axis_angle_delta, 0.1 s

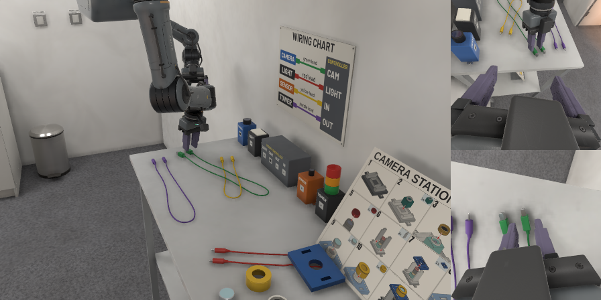R 235 26 37, -6 20 -98, 96 29 0, 30. L 336 216 181, -26 -78 -56, -95 31 0, 94. Base. Camera -268 -1335 685, 39 82 -42, 90 -44 -1

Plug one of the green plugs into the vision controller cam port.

right position: 0.0 0.0 -1.2; rotation: 0.77 -0.58 -0.27 0.1
left position: 0.0 0.0 0.0
